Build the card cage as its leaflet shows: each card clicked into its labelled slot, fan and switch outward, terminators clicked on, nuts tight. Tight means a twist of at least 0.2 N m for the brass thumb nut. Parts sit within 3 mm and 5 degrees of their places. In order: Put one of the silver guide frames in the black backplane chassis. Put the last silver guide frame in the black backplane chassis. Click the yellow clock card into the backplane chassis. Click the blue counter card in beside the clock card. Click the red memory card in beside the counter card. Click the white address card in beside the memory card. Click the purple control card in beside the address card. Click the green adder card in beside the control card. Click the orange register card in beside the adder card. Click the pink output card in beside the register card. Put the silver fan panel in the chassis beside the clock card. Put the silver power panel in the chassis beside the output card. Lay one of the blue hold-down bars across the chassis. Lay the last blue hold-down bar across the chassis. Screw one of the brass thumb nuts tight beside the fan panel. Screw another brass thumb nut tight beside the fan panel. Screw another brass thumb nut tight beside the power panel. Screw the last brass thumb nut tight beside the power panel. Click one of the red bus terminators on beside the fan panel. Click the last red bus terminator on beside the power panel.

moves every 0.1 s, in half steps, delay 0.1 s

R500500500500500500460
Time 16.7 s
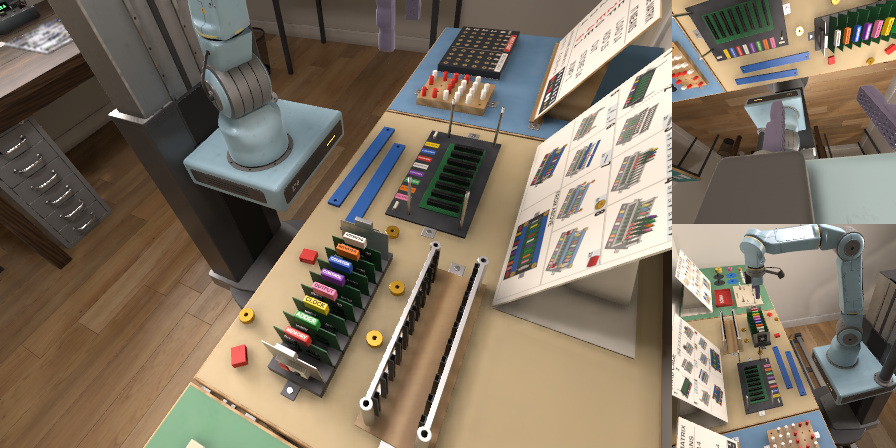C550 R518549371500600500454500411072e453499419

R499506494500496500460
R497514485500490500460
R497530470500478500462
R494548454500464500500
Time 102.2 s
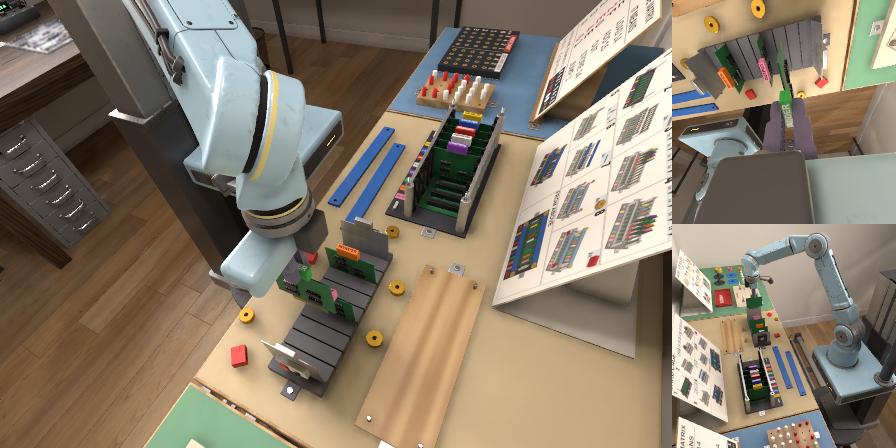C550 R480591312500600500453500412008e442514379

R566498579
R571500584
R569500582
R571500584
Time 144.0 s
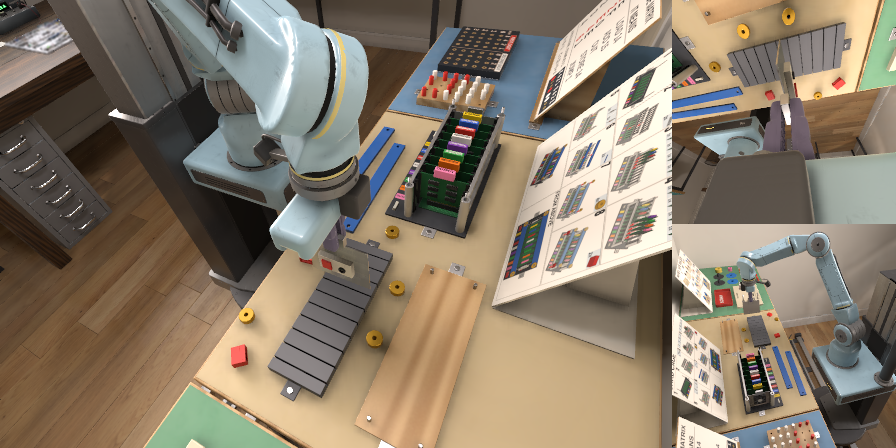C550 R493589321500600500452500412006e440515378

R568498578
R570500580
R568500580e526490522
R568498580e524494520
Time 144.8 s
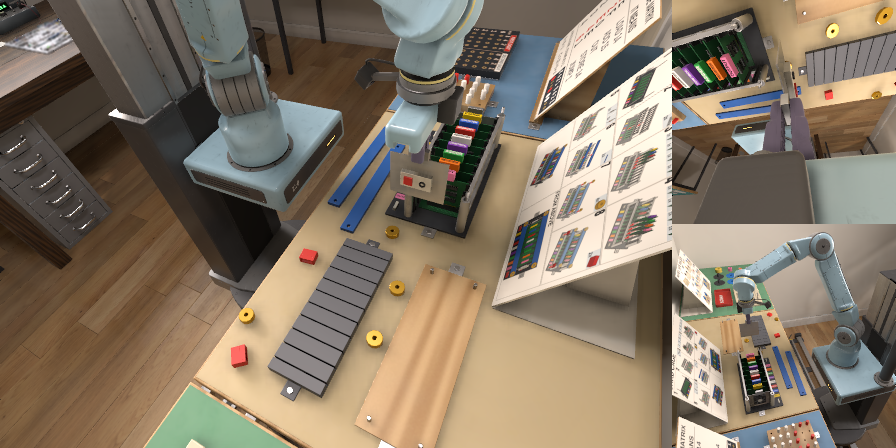C550 R523589356500600500453500412006e454510389

R551506561
R536514541
R519518523
R508520508
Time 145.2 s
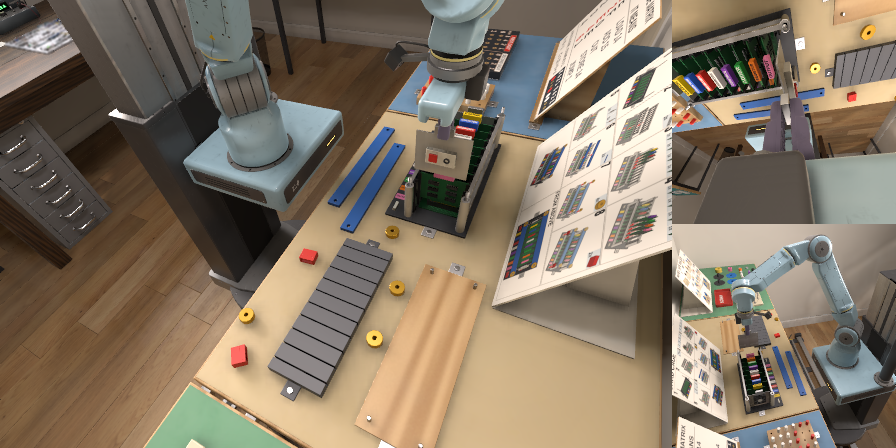C550 R533591368500600500453500412006e461510392

hold
R498504500
hold
R500500500
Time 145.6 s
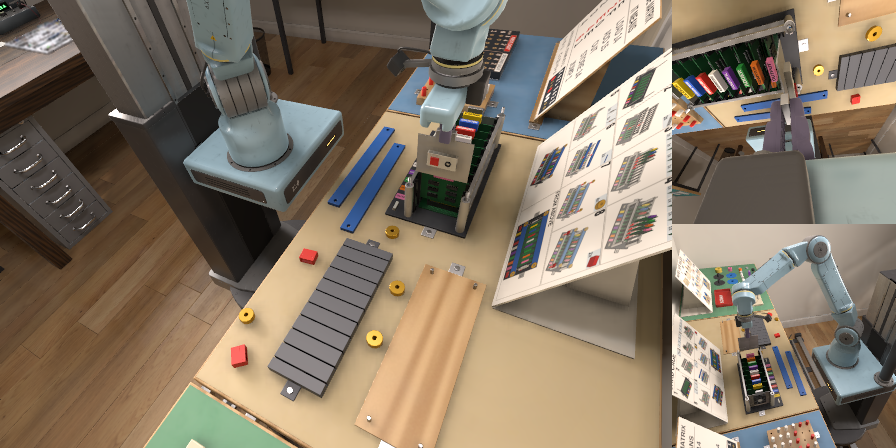C550 R533593369500600500453500412006e462511391

hold
hold
R500512500e501506486
R502526499501502502500e507510481
R502544499e513514478
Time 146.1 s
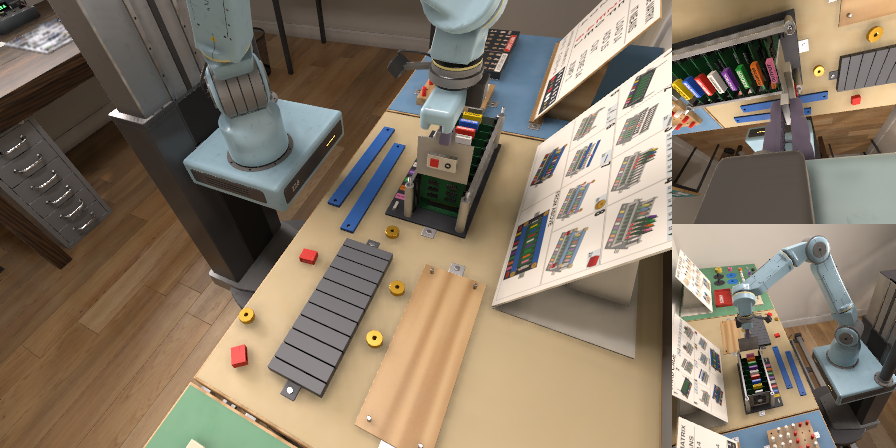C550 R533595369500600500453500412006e462511390

R502556500
R500564500
R500568500
R498566501
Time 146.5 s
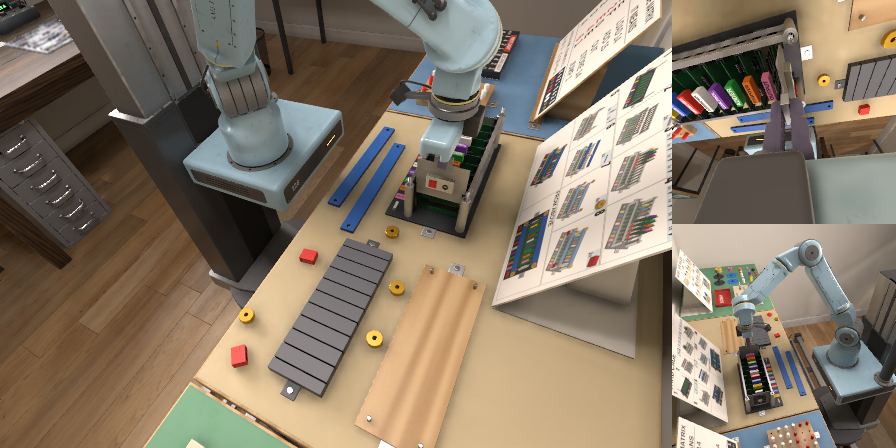C550 R534610368499600501453500412006e467516384

R500556502
R500538500
R500524500
R500512500
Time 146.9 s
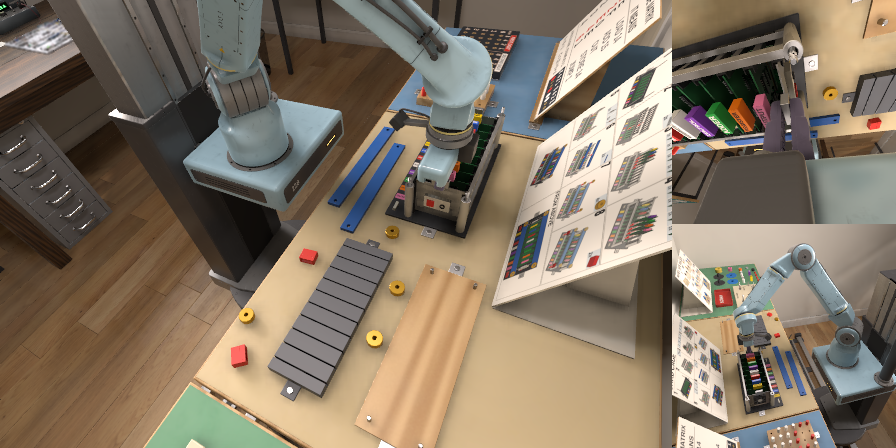C550 R534619368499600501453500412006e470519381

hold
hold
R500506500500500500510
R500506500500500500506
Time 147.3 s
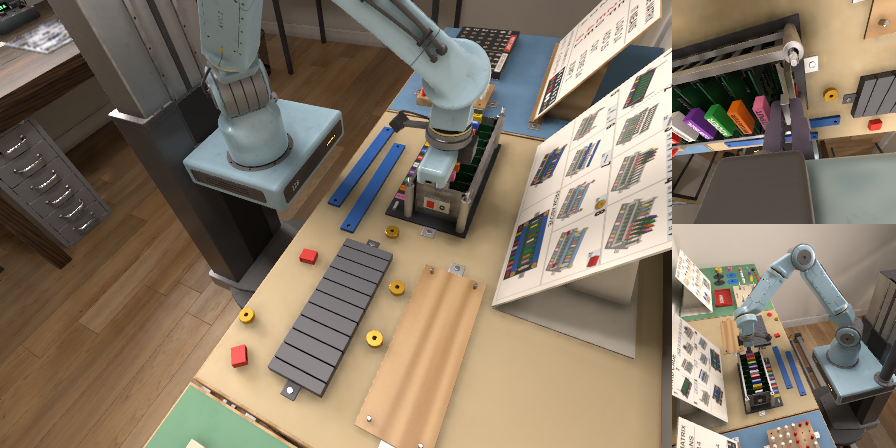C550 R534619368499600500453500412007e471519381

hold
hold
R500494502
R501486504
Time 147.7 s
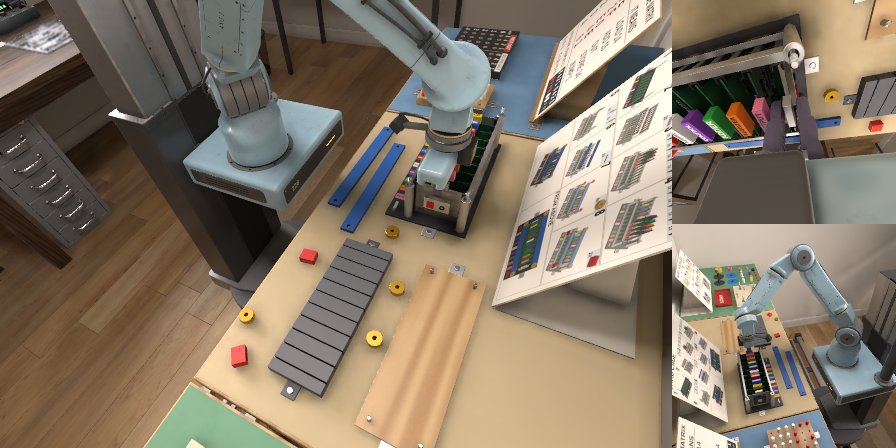C550 R534620368499600500453500412013e471520380

R501474504
R502460500
R500456500e482488508
R500466500e485492505
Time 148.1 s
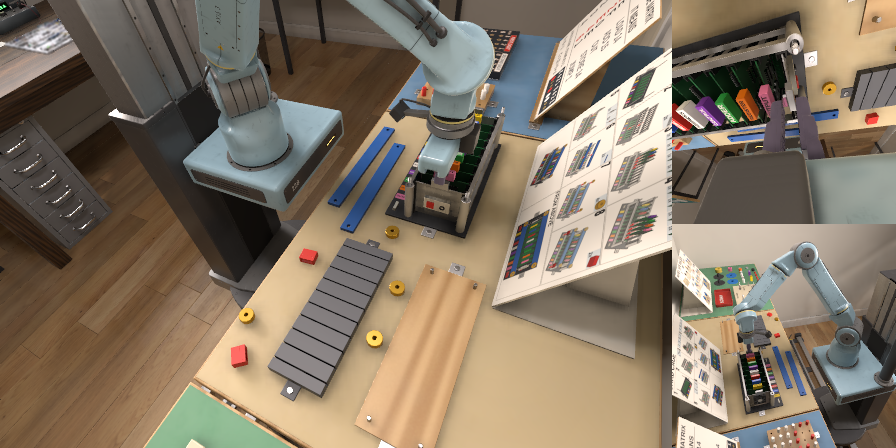C550 R534612369499600500453500412013e468517383

R500478498e492494506
R502490500
hold
R500500500
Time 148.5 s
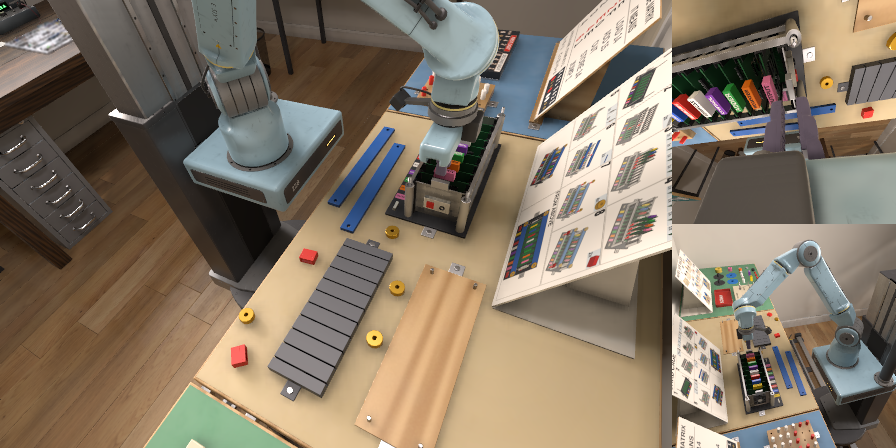C550 R534609369499600500453500412013e467516384

hold
B500496500
B500486500
B500472500
B499458500
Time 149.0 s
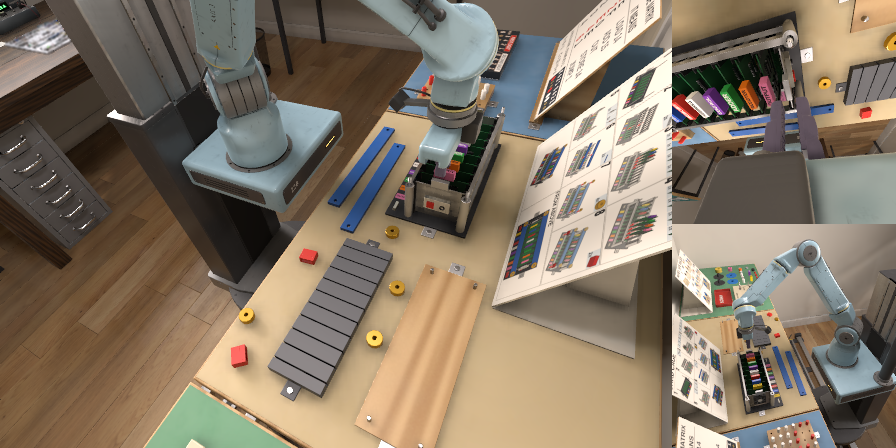C550 R532609366499600500453500412013e464516379

B499448499
B500444499
B500446500
B499453500
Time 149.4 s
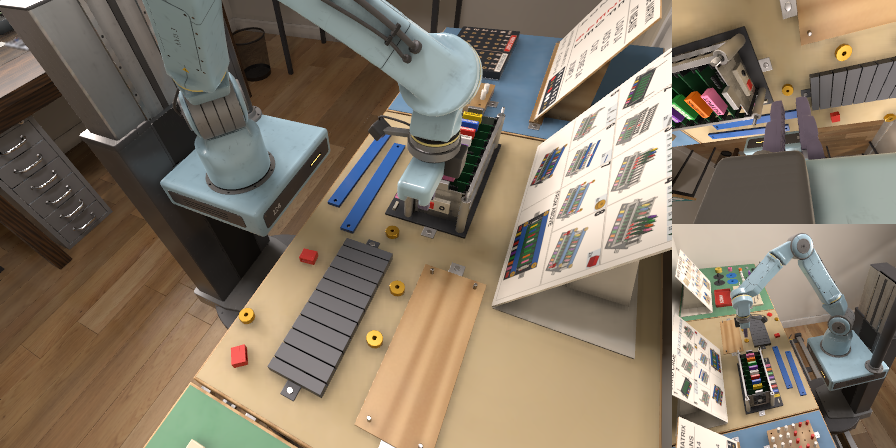C550 R523609348499600500452500412013e456516363

B499463500
B500476500
hold
hold
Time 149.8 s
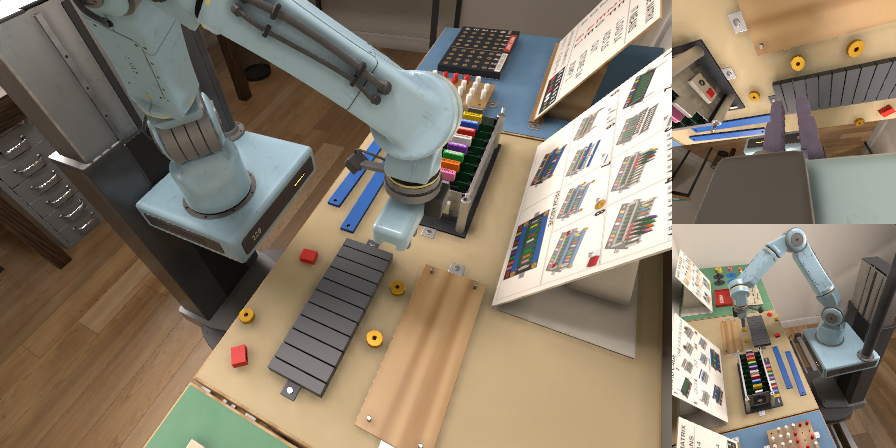C550 R515609332500600501452500412013e447516348

hold
hold
hold
hold
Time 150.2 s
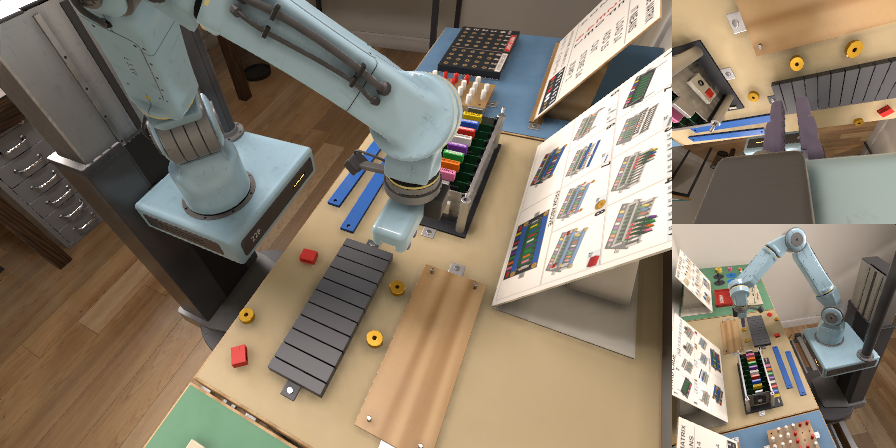C550 R515609333499600500452500412013e448516348

R499500514500508500522
R495500532500518500500
R490500559500534500500
R488500579500550500500
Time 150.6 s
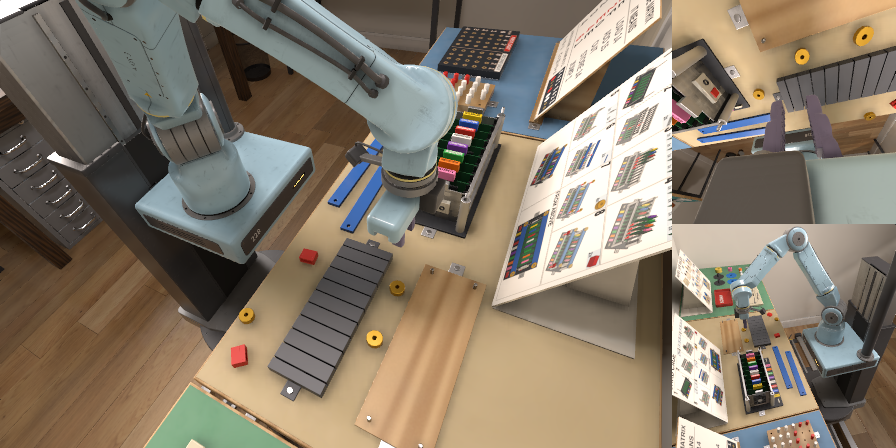C550 R514609338500600500444500417029e448515350

R488506596500558500500
R486514602500560500500
R484524603500562500500
R484530603502564500500
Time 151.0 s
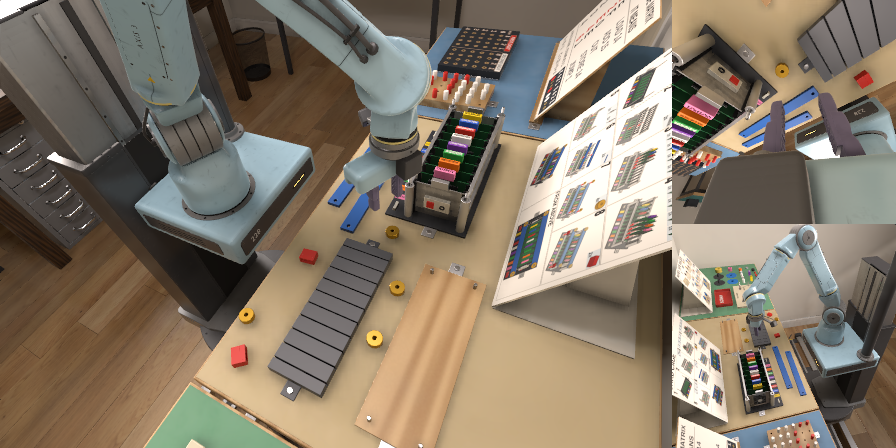C550 R512611359500600500414500449035e449509363

R487530600502562500500e521494544
R487530600500562500500e522496544
R484530601500560500500
R485530597502558500500
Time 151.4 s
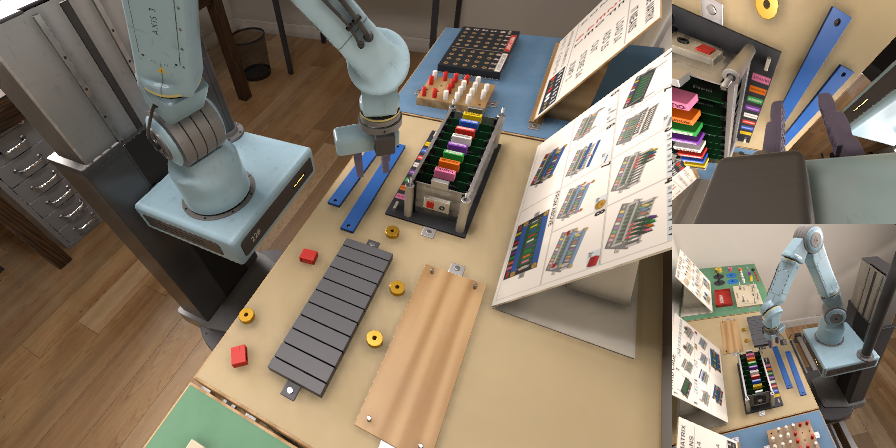C550 R508619384500600500400500499035e455507378

R486530595502560500500
R485530597500560500500
R489534584500550500500
R491540564502538500500
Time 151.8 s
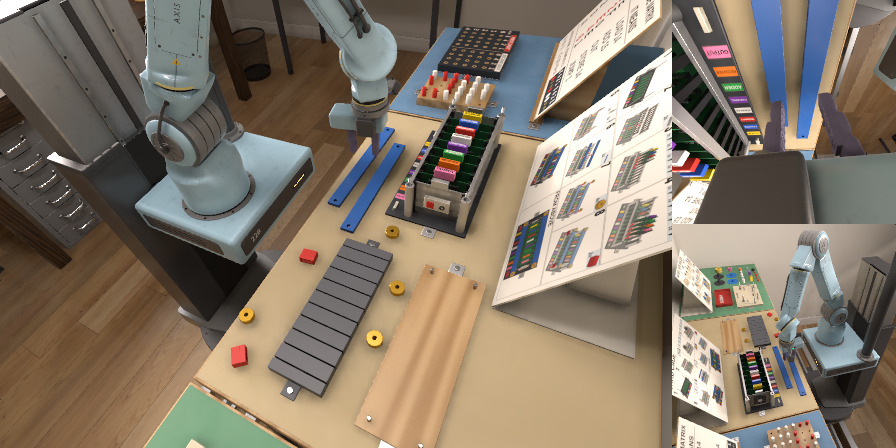C550 R506625403500600499407501537035e461507387

R494538534502522500500
R496534516500510500500
R499520504
hold
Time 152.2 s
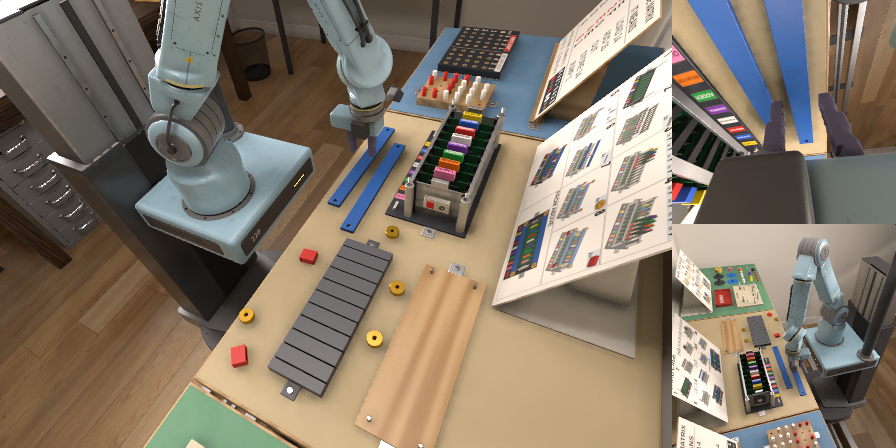C550 R505633409500600500413500550035e468510394

hold
hold
hold
R500508498
R501518496500500502500
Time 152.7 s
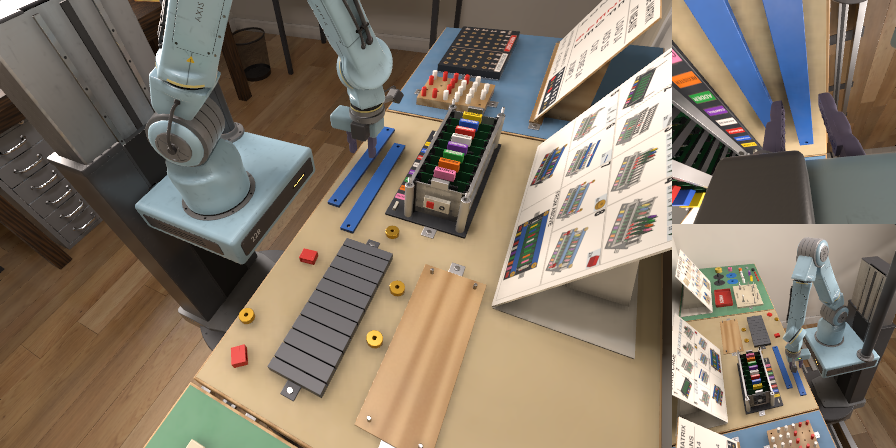C550 R505633409500600500413500550035e470511395

R501526496
R500530498
R498526501
R495518503
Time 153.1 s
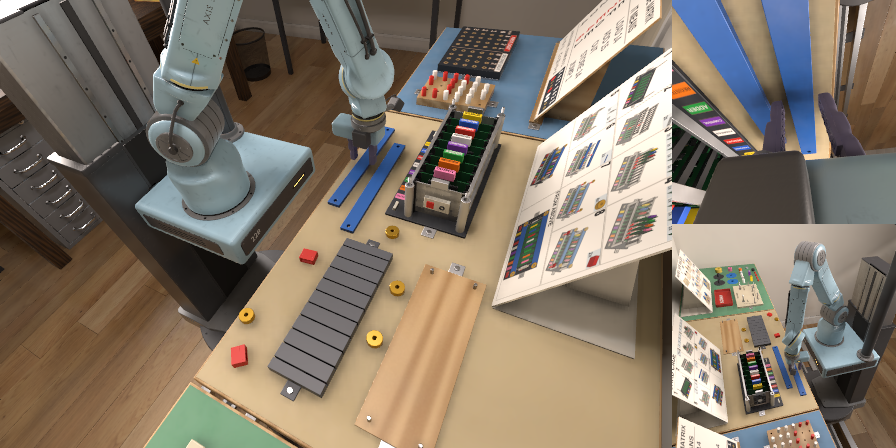C550 R505639409499600500413500550035e475514396

hold
hold
R500500500
hold
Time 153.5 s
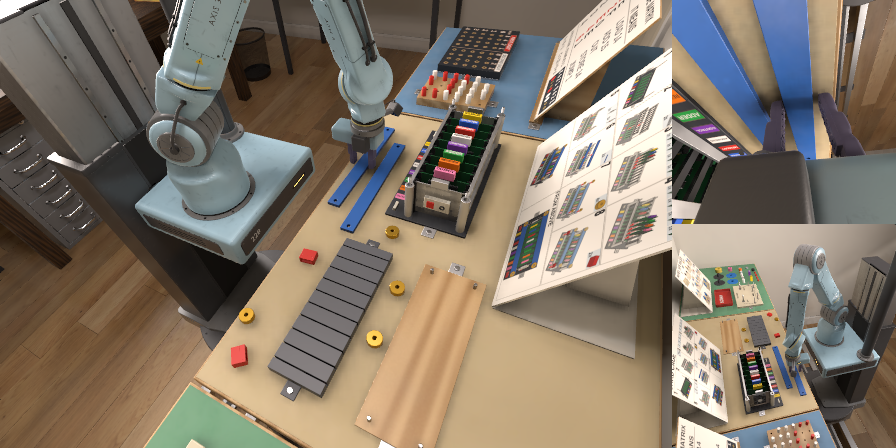C550 R504641409499600500413500550035e476515397

hold
hold
R500500500500500500465
hold
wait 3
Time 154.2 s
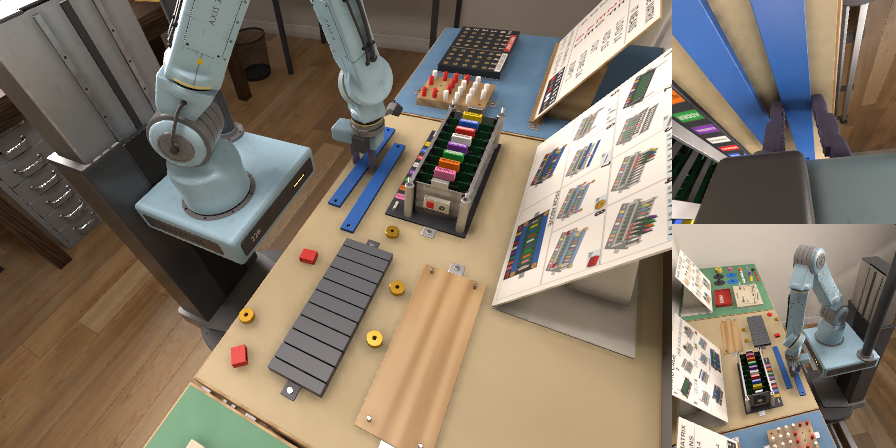C550 R504641409500600500413500550027e476515397

hold
R500494500e496496491
R500480500
R500458500
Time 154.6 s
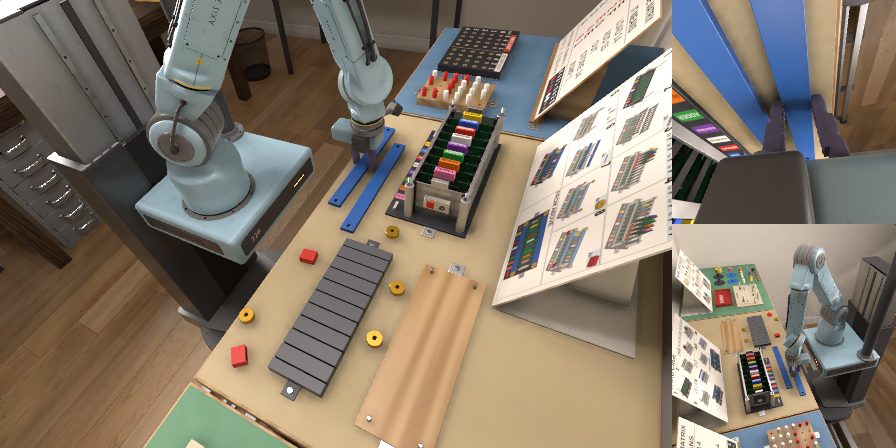C550 R504640409500600500413500550027e475514395

R500430500
R502410499
R502398500
R504408499
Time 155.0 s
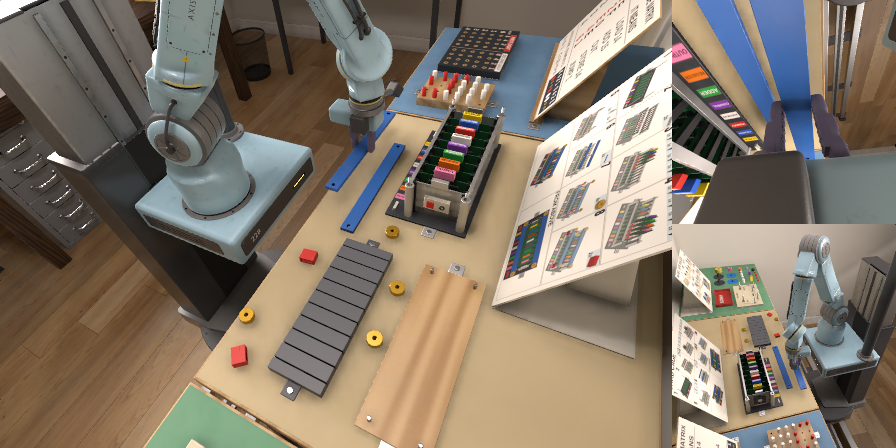C550 R504624409500600500413500550027e458505393

R511420496
R529444488
R555470478498498500500
R575490468
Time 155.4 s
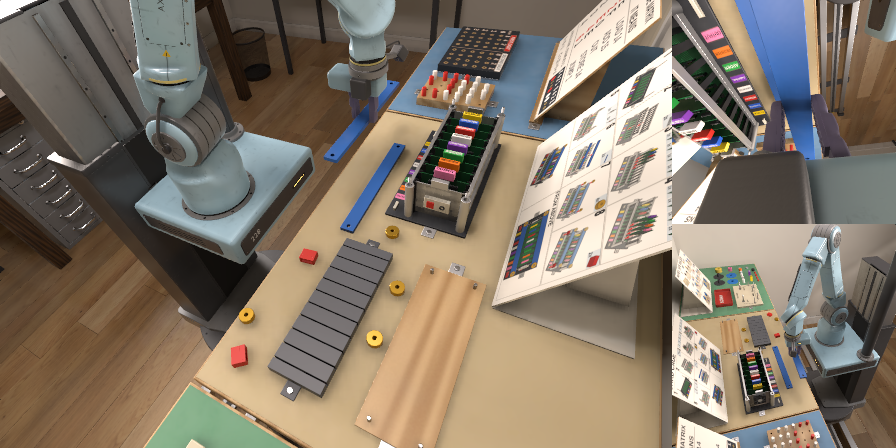C550 R507609408500600500413500550027e450502393

R589498461
R596500459e566534464
R598500459500498498500
R595500461
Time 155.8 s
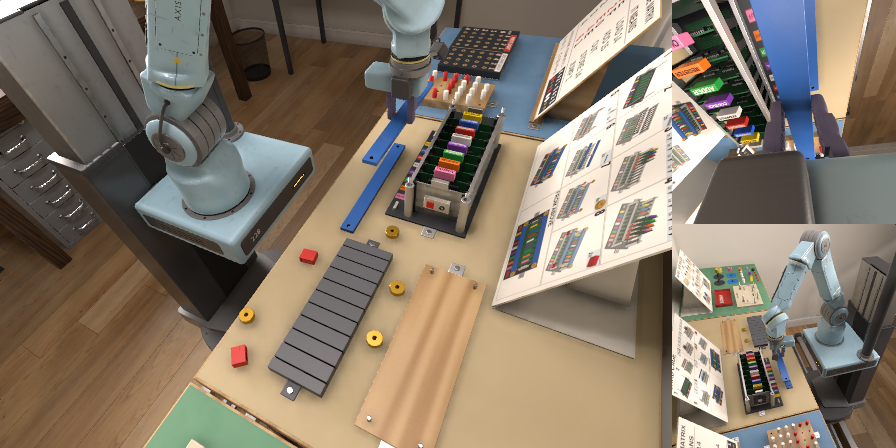C550 R526608400499600499413500549027e463508388

R598500459500498500500
R597502461500498500500
R593500462
R580504467
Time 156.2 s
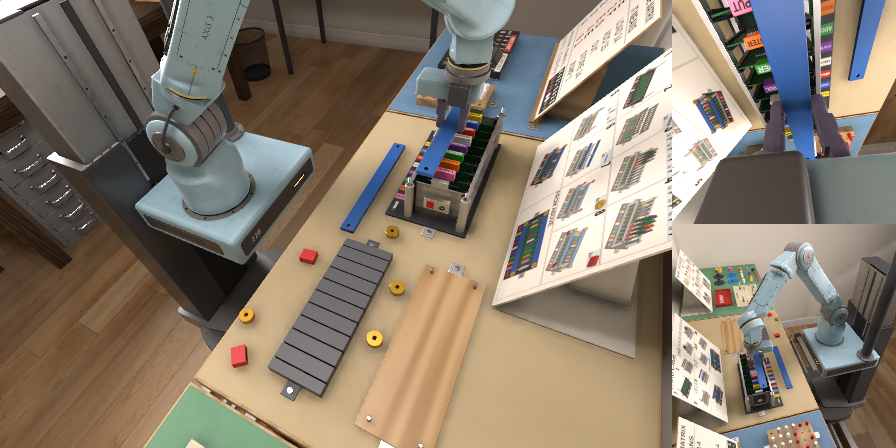C550 R549608390499600500412500548027e480520381

R559514477500498500500
R534518487
R514520493
R502516499
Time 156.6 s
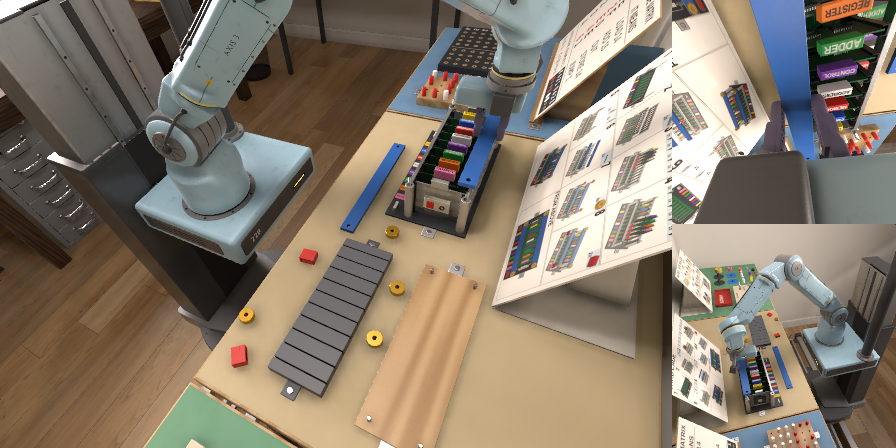C550 R561611385499600500412500547027e488527380

hold
hold
hold
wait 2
R500506500e502502492
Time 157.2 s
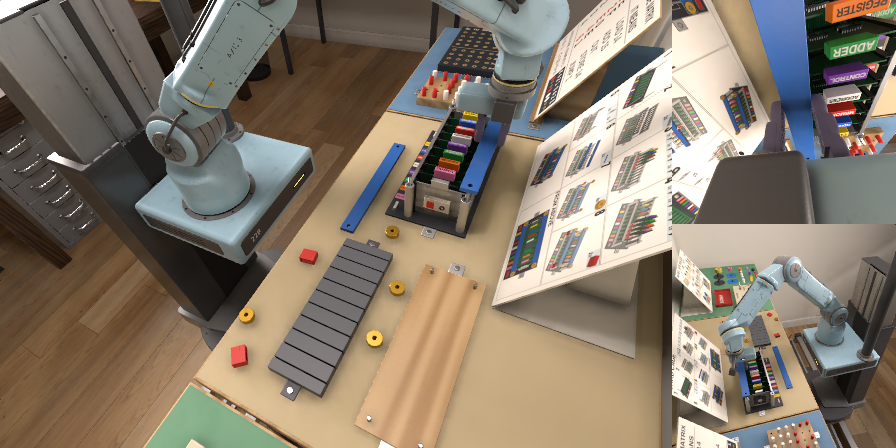C550 R561612385500600500412500547027e488527380

R498512500e504504491
R498516500
R500516502
hold
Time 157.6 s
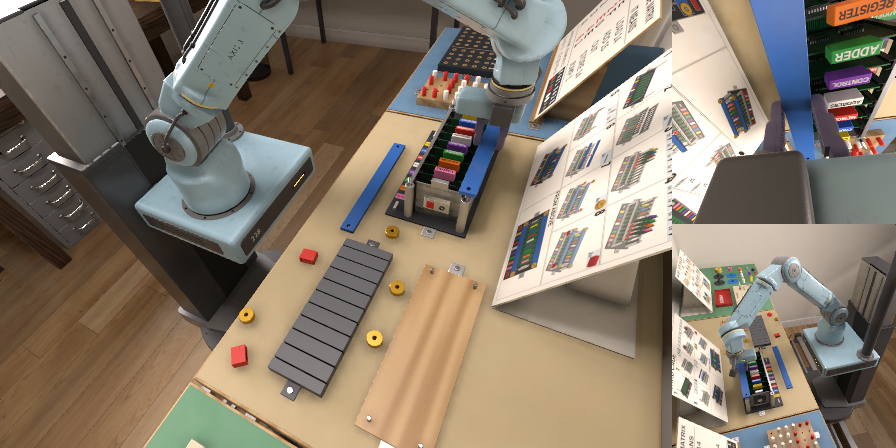C550 R561615385500600500412500547027e489528378

R500502500
hold
hold
R500504500
